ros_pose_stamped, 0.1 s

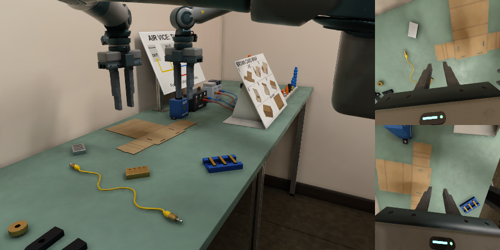R 653 -79 166, 0 0 -100, -99 -13 0, 36. L 712 137 167, 0 0 -100, 5 -100 0, 36. Base. Camera -2 630 392, 63 -70 -33, -75 -67 -2
right_pose: {position: {x: 0.6525, y: -0.0794, z: 0.1661}, orientation: {x: -0.752, y: 0.660, z: -0.002, w: 0.000}}
right_gripper: {position: 0.0365}
left_pose: {position: {x: 0.7123, y: 0.1366, z: 0.1674}, orientation: {x: -1.000, y: -0.025, z: -0.001, w: 0.002}}
left_gripper: {position: 0.0364}
base: {forward: 0.0000, left: 0.0000, turn_left: 0.000}

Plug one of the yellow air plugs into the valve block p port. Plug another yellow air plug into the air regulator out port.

right_pose: {position: {x: 0.6528, y: -0.0794, z: 0.1659}, orientation: {x: -0.752, y: 0.660, z: -0.002, w: 0.000}}
left_pose: {position: {x: 0.7125, y: 0.1365, z: 0.1672}, orientation: {x: -1.000, y: -0.025, z: -0.001, w: 0.003}}
base: {forward: -0.0045, left: 0.0553, turn_left: -0.036}
